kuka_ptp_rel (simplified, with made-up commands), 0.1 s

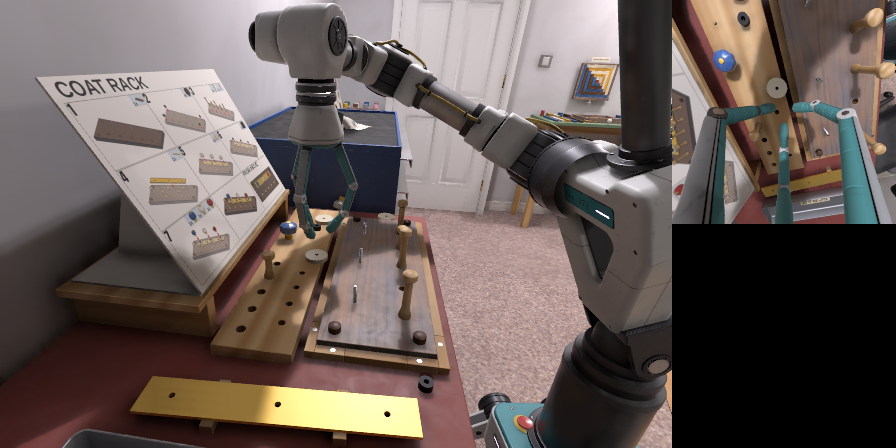R joints 140 30 -99 91 -65 96 112, 581 -45 99, -1 0 -100, -62 79 1, 30, tips 0 -22 199, 19 11 199, -19 11 200. Torso joints 104. Base. Camera 551 505 362, 0 -91 -42, -100 -1 3

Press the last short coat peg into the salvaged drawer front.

PTP_REL {A1 -0.85, A2 -2.35, A3 -0.04, A4 -4.51, A5 -0.54, A6 0.32, A7 -3.13}
GRIP(30.3)
